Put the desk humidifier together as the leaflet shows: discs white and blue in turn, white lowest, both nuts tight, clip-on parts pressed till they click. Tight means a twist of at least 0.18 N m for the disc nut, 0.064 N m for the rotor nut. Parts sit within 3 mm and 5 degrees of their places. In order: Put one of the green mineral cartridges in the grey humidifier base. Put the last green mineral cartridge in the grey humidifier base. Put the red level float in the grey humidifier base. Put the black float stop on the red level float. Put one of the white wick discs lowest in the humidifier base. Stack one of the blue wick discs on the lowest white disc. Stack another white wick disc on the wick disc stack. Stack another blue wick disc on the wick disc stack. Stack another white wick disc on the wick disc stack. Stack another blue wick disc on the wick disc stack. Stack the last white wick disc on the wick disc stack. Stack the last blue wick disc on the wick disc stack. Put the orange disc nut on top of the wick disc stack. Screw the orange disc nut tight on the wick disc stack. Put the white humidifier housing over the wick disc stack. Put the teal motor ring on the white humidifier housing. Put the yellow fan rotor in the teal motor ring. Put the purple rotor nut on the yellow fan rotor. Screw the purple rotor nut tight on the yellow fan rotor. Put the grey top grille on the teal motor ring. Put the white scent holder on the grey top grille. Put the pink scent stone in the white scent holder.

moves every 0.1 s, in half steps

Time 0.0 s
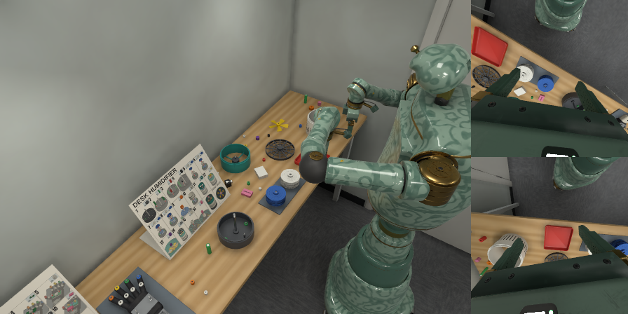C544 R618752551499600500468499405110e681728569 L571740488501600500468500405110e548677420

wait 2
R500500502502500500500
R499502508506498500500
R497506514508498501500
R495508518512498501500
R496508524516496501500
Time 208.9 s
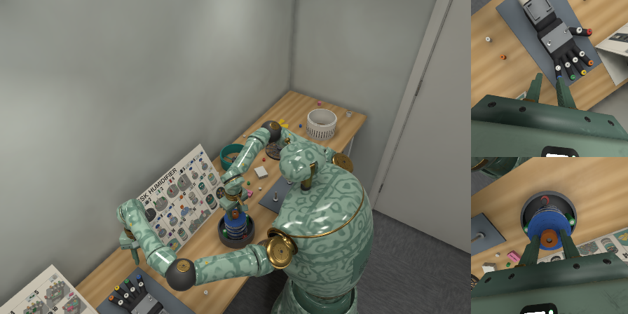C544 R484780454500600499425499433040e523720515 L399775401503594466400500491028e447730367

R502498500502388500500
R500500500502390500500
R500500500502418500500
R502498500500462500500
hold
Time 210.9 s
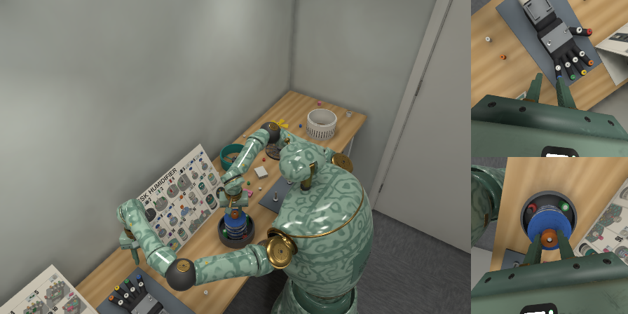C544 R484780454499600500400499509030e523722516 L399775401503594466400500492028e447730367

R502502498498614500500
R504502500498614500500
R504502500498614500500
R504502498498614500500
R504502498498614500500
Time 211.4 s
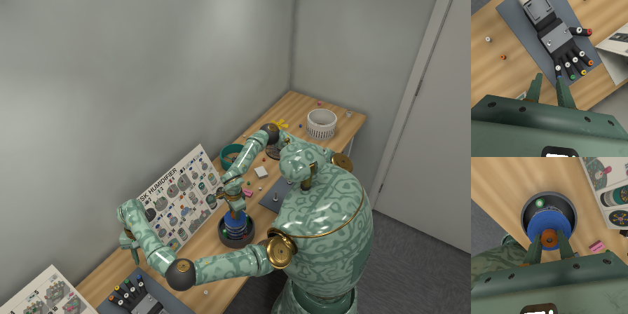C544 R484780455499600501458499591030e522724516 L399775401503594466400500491028e447730367

R504502498498612500500e494520504
R504502498498614500500
R504502498498614500500
R504502498498614500500
R506502498498616498500
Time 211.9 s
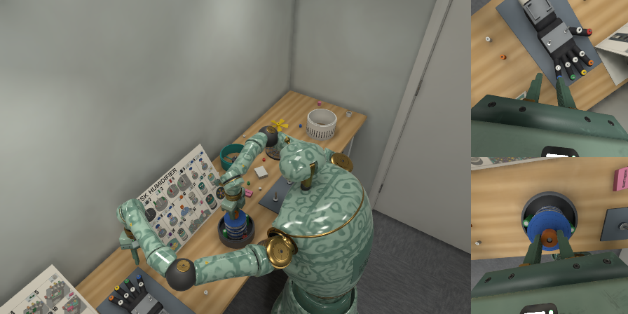C544 R484780455500600501558499581029e521728516 L399775401503594466400500491028e447730367

R506502498498614500500
R506502498498614500500e492528503
R504502498498612500500
R504502496498614498500
R504502496498612500500
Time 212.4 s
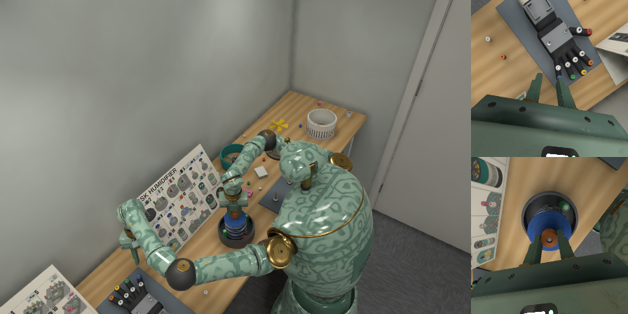C544 R484780455500600500599500490029e519733517 L399775401503594466400500492028e447730367

R504502496498614500500
R504504496498612500500
R504502496498586500500
R504502496498540498500
hold
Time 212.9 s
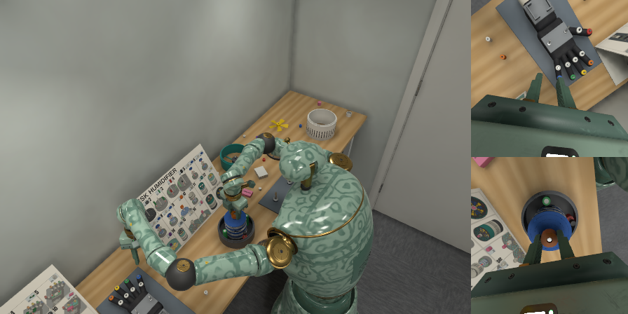C544 R484780455500600500570500429029e518738517 L399775401503594466400500491028e447730367

hold
R502498500500500500500
hold
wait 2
R502498498500500500511
hold
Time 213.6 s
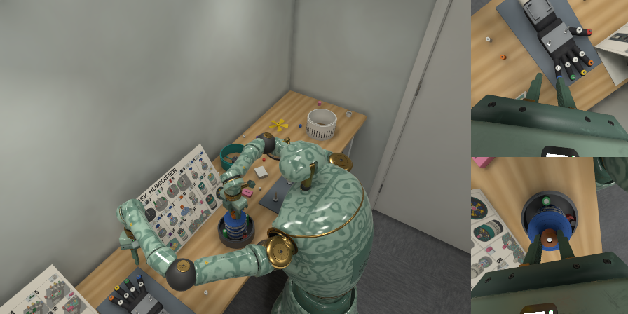C544 R484780455500600500570500428034e518738517 L399775401503594466400500491028e447730367

hold
hold
R500500500500494500500
R502500500500458500500
R504500498500416500500
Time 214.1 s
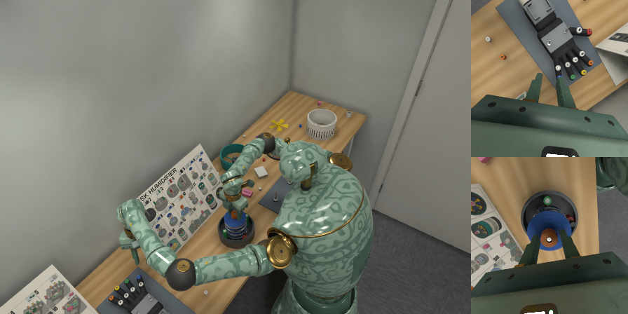C544 R484780454500600500578500438040e518737517 L399775401503594466400500491028e447730367

R504500498500394500500
R502498500500388500500
R500498500502388500500
R500498500502388500500
R502498500502388500500
